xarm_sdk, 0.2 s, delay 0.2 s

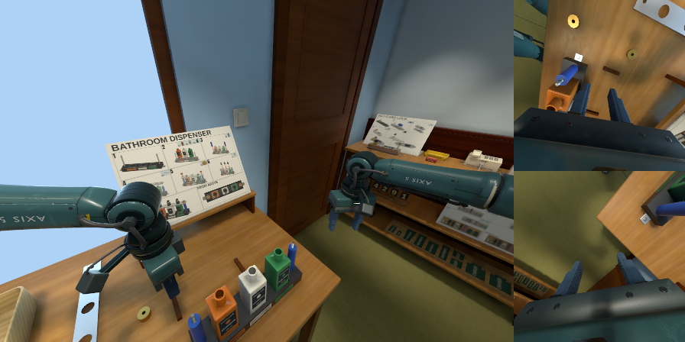R 483 -317 154, 0 -1 -100, 6 100 -1, 63. L 353 153 167, 0 -1 -100, 78 63 0, 33. Base. Camera 120 -9 546, 88 -9 -46, -11 -99 0
right.set_servo_cartesian([483.1, -317.3, 153.6, -179.6, 0.2, 176.5])
right.set_gripper_position(485)
left.set_servo_cartesian([352.9, 152.6, 166.8, -179.8, 0.4, 129.0])
left.set_gripper_position(252)
base.move(0.0, 0.0, 0.0)

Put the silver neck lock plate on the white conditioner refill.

right.set_servo_cartesian([483.0, -317.4, 153.3, -179.6, 0.2, 176.5])
left.set_servo_cartesian([367.9, 169.0, 149.4, -180.0, 0.4, 129.0])
base.move(-0.1, -0.2, 0.0)
